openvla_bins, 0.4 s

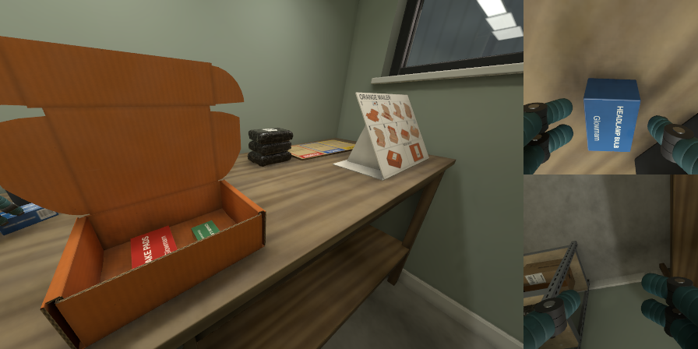R 463 24 163, 23 85 48, -43 -35 83, 49, tips 0 -33 145, 12 33 147, -12 32 147. L -505 65 336, 16 74 65, -89 -18 42, 60, tips 0 39 145, 12 -38 147, -12 -38 146. Base. Head -2 23. Camera 1055, 0 -92 -38

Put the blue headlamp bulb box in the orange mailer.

128 128 128 128 128 128 99 128 128 128 128 128 128 128 128 128 133 139 142 129 129 127 91 128 123 128 128 133 128 128 133 128 128 128 128 128 128
